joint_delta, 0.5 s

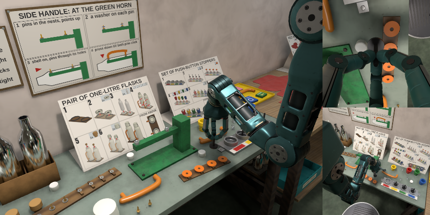R joints 10 -3 124 -25 -89 -146, 383 -98 853, 1 1 -100, -63 78 0, 3, tips 0 -10 152, 8 5 152, -8 5 152. Torso joints 684. Base. Camera -46 627 1391, 63 -64 -44, -73 -68 -5

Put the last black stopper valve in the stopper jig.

R706559418567563403497t500507496i489494493m511494493
